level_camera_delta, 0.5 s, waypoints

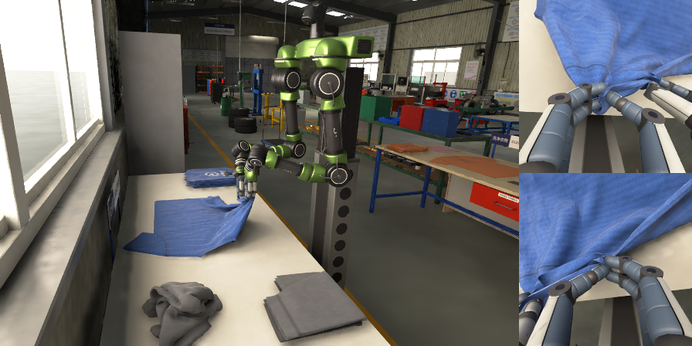R -73 592 1595, 1 99 -13, -9 13 99, 0, tips 0 -3 140, 12 7 144, -12 6 143. L -34 552 1501, -5 99 12, -37 -13 92, 0, tips 0 7 142, 12 -8 144, -12 -6 144. Base. Camera 746, 1 28 96, 100 -3 0

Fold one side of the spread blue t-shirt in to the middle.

R546521511497498500500t500519488i500482491m500484491 L558526514503500501500t500478486i500518491m500517491 B500500500
